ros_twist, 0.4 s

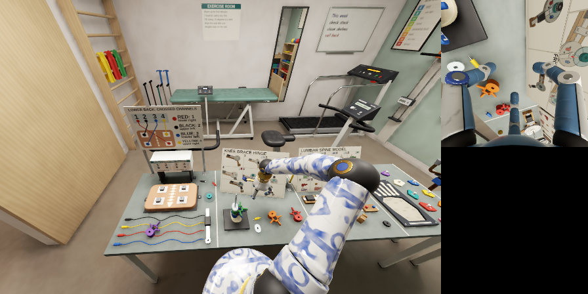R 508 -155 122, 16 -4 -99, 63 -77 13, 71, tips 0 -44 146, 38 22 146, -38 22 146. Base. Camera 26 138 853, 78 -11 -61, -15 -99 0

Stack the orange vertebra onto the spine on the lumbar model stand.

twist: {linear: {x: -0.136, y: -0.115, z: -0.088}, angular: {x: 0.02, y: 0.51, z: 0.41}}
gripper: {position: 0.071}
thumb: {thumb_x: 0.000, thumb_y: 0.000, thumb_z: 0.000}
index: {index_x: 0.000, index_y: 0.000, index_z: 0.000}
middle: {middle_x: 0.000, middle_y: 0.000, middle_z: 0.000}
cmd_vel: {linear: {x: 0.000, y: 0.000}, angular: {z: 0.000}}
